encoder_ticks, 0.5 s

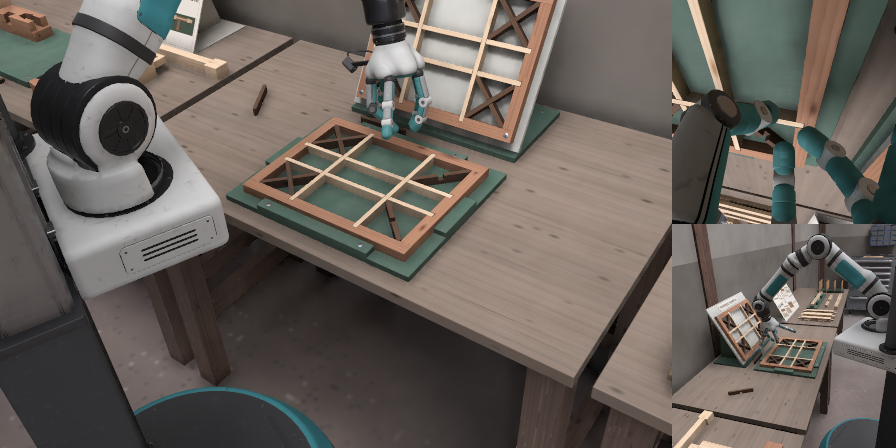R joints -21 42 94 -22 57 62, 586 117 84, -6 -35 -93, 89 -43 11, 23, tips 0 -19 146, 113 -36 129, 11 15 147, -12 16 147, -112 -37 130. Torso joints 622. Base. Camera -15 -822 769, 33 70 -63, 87 -48 -8
1812,2527,3115,1802,2692,2751,23,0,-19,146,113,-36,129,11,15,147,-12,16,147,-112,-37,130,622,0,0,2048

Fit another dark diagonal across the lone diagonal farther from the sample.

1803,2544,3085,1803,2707,2757,23,0,-18,146,114,-37,128,11,16,147,-12,16,147,-113,-37,129,622,0,0,2048
